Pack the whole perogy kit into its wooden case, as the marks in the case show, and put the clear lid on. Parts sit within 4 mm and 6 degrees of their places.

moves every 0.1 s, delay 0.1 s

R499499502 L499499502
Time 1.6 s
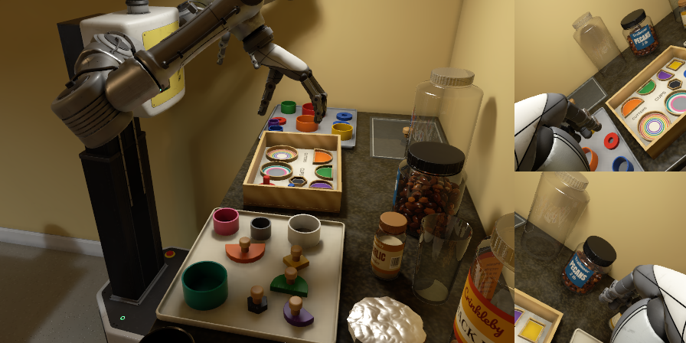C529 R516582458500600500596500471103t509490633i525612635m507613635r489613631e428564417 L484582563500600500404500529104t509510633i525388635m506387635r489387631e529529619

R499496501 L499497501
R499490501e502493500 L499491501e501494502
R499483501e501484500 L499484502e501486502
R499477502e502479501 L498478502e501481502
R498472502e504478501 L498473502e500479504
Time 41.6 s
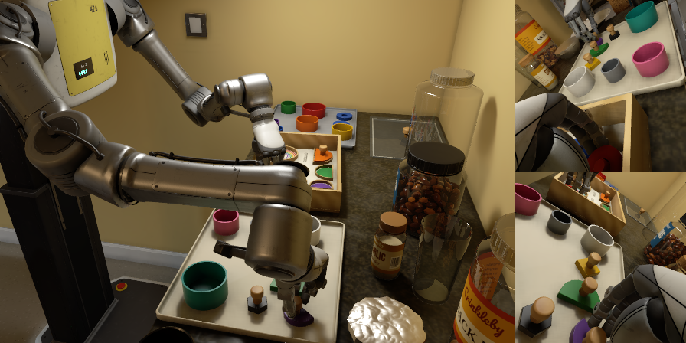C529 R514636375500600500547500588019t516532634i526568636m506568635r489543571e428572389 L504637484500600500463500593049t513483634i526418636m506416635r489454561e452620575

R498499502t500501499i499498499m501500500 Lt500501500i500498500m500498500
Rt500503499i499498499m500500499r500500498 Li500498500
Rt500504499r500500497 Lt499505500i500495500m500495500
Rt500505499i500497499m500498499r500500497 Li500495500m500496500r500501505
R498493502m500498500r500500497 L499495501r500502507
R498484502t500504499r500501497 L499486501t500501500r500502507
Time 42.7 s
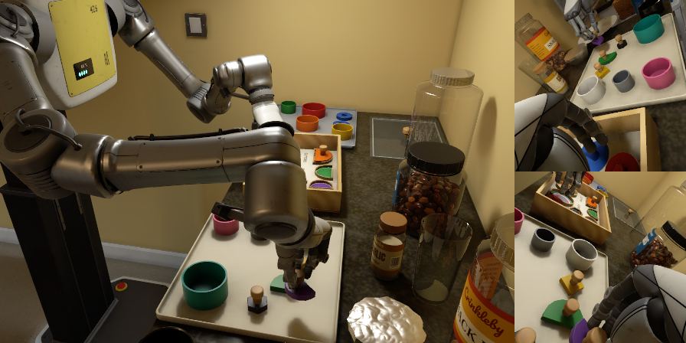C529 R515622379499600499555501584016t516534634i526566635m507567635r489545565e422568383 L504624488501600500461500592052t513481634i526414636m506413635r489456570e456618575

R507488538500518499500i499496499m500498499 L503493553500492500500t500494499i499505499m500504499r500500499
R506495536501519499500t500506498r500501498 L503498553500491501500t500501500i500501500m500501500r500500501e486506530
R505498532501519499500t500506498m500497499 L503500552500489501500r500500501
R505499530501518499500t500506498 L503500551501489500500r500500501
R505499530501518499500 L502500552501489500500
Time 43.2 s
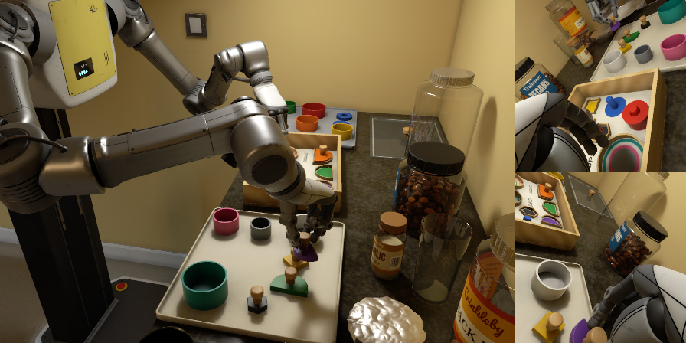C529 R519618398500600499580501560016t516534634i526566635m507566635r489546562e413573380 L507622516501600499446501584049t513482634i526416636m506416635r489456572e449620592

R505499530500518500500 L502500553501488501500
R505499529500518500500 L503500553500488501500
R505499527500518499500 L503500553500488500500e481501525
R505499526500518499500 L503500552501488500500e481500522
R504499526500518500500 L503500551501488500500e483498523
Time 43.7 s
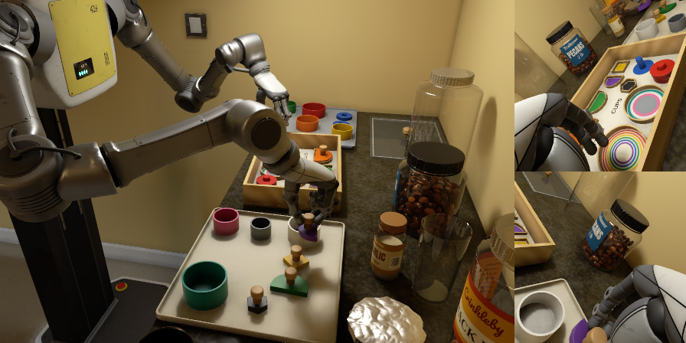C529 R523618413500600500596500529016t516534634i526566635m507566635r489546562e414579382 L509622544500600499428501570050t513483634i526416636m506416635r489456571e439621609

R504499526500518500500t500506499 L503500552501489500500e483497524
R504499525500518500500 L502501552501490500500
R504499525500518500500 L502503551501491500500
R504500525500518500500t500507498 L502507547501492500500
R505499525500518499500t500507498 L502513539500493500500
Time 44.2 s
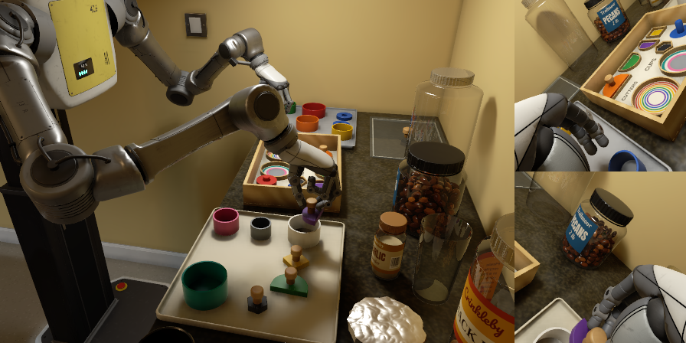C529 R526618426500600500600500495016t516534634i526566635m507566635r489546562e420586391 L511623572500600500416500555050t513483634i526416636m506416635r489456571e428620623

R505499525500518499500t500506498e520507524 L501515527500495500500
R504499524500518500500t500506498 L500512513
R504499523500518500500t500506498 L499507504501499500500
R504500524500518500500t500506499 L499503500
R504499525499518500500t500506499
